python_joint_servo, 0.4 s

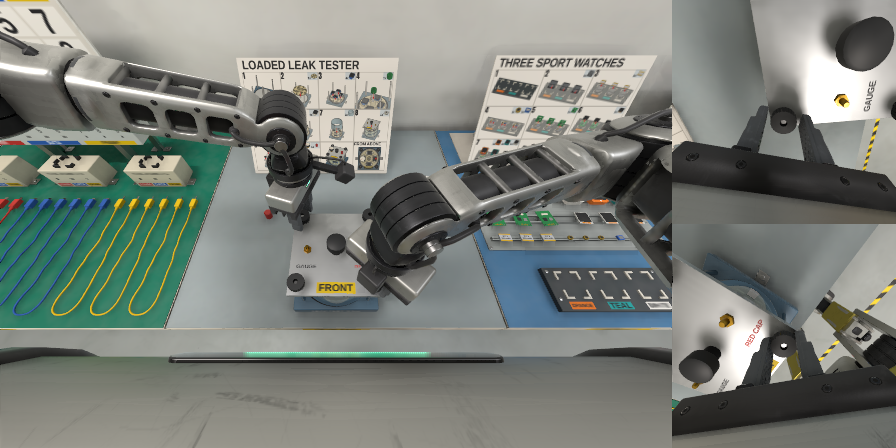R joints 74 29 -95 138 -108 92 154, 229 -70 143, 0 0 -100, -70 -71 0, 29. L joints 92 28 -106 112 -94 75 156, 369 69 144, 0 0 -100, -94 33 0, 40. Torso joints 469. Base. Head 0 58. Camera 109 0 527, 53 0 -85, 0 -100 0
right.servo_j([1.297, 0.502, -1.656, 2.416, -1.892, 1.603, 2.694])
right.gripper.move(0.029)
left.servo_j([1.607, 0.485, -1.850, 1.957, -1.644, 1.318, 2.715])
left.gripper.move(0.040)
torso.move(0.469)
base.move(0.000, 0.000, 0.000)
head.move(0.000, 1.012)

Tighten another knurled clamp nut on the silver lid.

right.servo_j([1.308, 0.501, -1.665, 2.415, -1.888, 1.594, 2.680])
right.gripper.move(0.040)
left.servo_j([1.608, 0.487, -1.851, 1.960, -1.645, 1.317, 2.703])
left.gripper.move(0.017)
head.move(0.002, 1.012)
